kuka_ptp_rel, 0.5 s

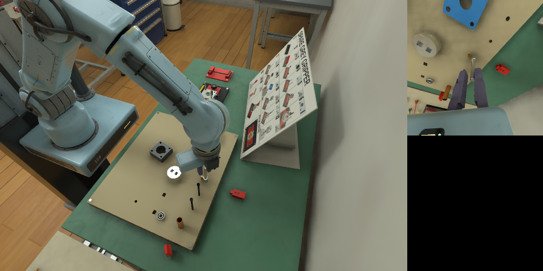R joints 6 37 8 99 -21 53 36, 587 -5 68, 0 -1 -100, 70 71 0, 14. Torso joints 522. Base. Camera 712 -303 602, -26 58 -77, 92 38 -2

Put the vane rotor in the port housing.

GRIP(0.0)
